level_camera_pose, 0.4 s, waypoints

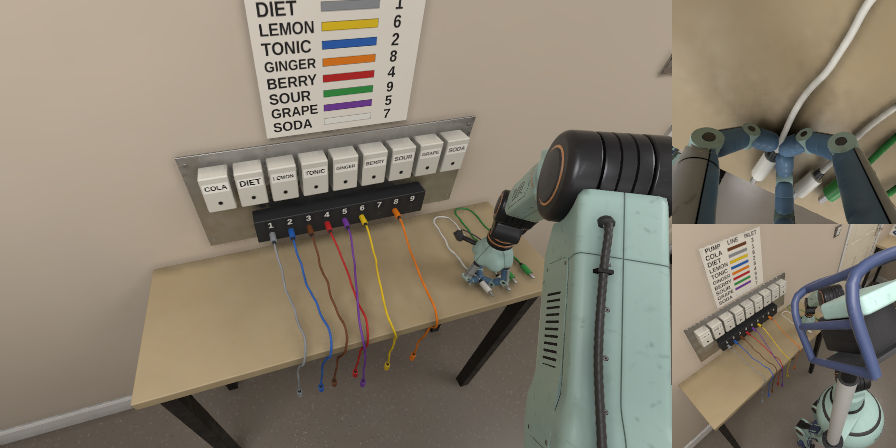R 386 695 503, -1 100 -1, 93 1 37, 1, tips 0 -14 131, 2 2 131, -8 5 130. Base. Camera 1515, 0 69 72, 100 0 0
R596674376499600499593501537001t500500500i500500500m500500500 B500500500

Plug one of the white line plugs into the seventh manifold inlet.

R596666376499600499593501537000t500509495i488492490m510494493
